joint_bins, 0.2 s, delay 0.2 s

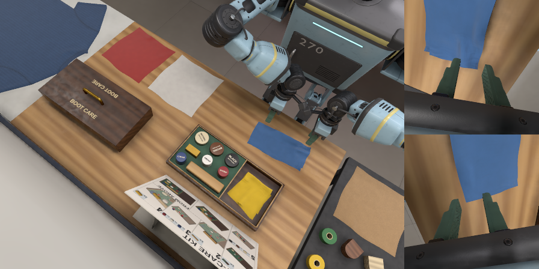R joints 118 12 -120 129 -116 69 29, 325 -38 74, 25 3 -97, 96 8 25, 33. L joints 112 35 -118 139 61 -76 24, 318 142 76, 20 2 -98, -98 -7 -20, 33. Torso joints 466. Base. Camera 926 -31 969, -37 -19 -91, -56 82 6

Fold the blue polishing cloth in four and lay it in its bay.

128 128 128 128 128 128 129 76 128 128 128 128 128 128 128 77 128 128 128 128
